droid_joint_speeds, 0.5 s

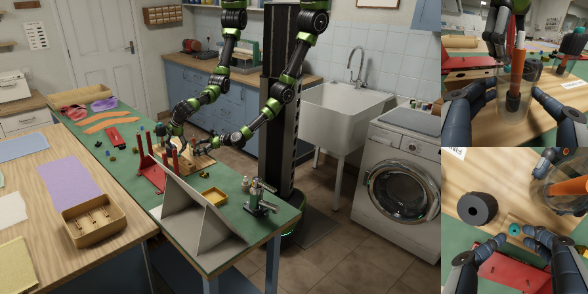R joints -2 27 64 -38 -84 -100, 648 -263 937, 0 3 -100, -24 97 3, 26, tips 0 -22 145, 12 21 146, -12 21 146. L joints -32 20 40 103 -53 -24, 565 -211 911, 71 -67 -21, -68 -73 0, 52, tips 0 34 145, 12 -35 146, -12 -35 146. Torso joints 765. Camera 1754 690 1722, -75 -46 -48, -51 86 -4

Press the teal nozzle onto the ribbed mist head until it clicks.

[0.00, 0.02, -0.11, -0.01, 0.08, 0.06, 0.80, 0.000, -0.002, 0.001, 0.000, 0.002, 0.001, 0.000, 0.000, 0.002, 0.00, 0.00, 0.00, 0.00, 0.00, 0.00, 0.70, 0.000, 0.000, 0.000, 0.000, 0.000, 0.000, 0.000, 0.000, 0.000, 0.000]
